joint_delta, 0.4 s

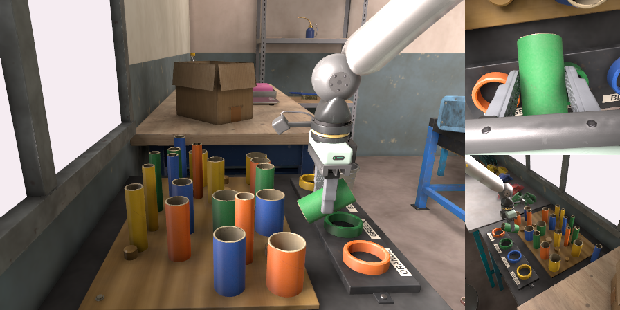R joints 7 29 -6 105 -3 45 -8, 528 -119 93, -1 -9 -100, -3 -100 9, 48. Torso joints 469. Base. Camera 723 465 363, -4 -95 -30, -100 4 0

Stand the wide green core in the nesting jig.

R471547490427425650459497
